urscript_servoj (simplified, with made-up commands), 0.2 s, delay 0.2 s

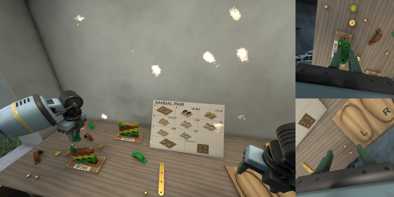R joints 135 64 -105 131 -96 88 97, 425 -299 180, 23 -13 -96, -52 -86 -1, 66. L joints 109 63 -79 96 -99 107 121, 492 438 159, -8 20 -98, 100 0 -9, 20. Torso joints 426. Base. Camera 194 15 548, 89 15 -43, 16 -99 0
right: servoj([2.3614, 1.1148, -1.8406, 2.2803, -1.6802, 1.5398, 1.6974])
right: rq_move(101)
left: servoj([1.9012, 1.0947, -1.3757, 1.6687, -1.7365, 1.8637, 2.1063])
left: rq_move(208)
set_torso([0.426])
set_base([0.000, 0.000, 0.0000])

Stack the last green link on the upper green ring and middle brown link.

left: servoj([1.8882, 1.1243, -1.3730, 1.7181, -1.7304, 1.8585, 2.1281])
left: rq_move(255)
